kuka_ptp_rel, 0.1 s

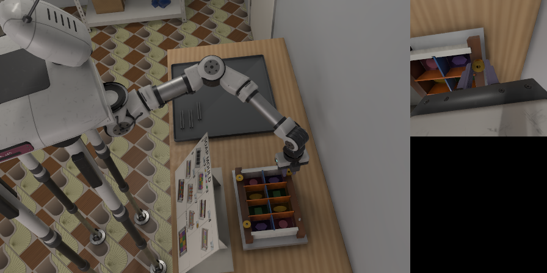R joints -6 102 114 77 72 69 -145, 768 -299 86, 1 -1 -100, 98 -19 1, 26. Torso joints 683. Base. Camera 298 -845 1336, 16 55 -82, 93 -37 -7

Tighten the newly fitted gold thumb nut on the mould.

PTP_REL {A1 -0.32, A2 -0.45, A3 -0.74, A4 0.38, A5 1.09, A6 0.35, A7 11.34}
GRIP(18.2)
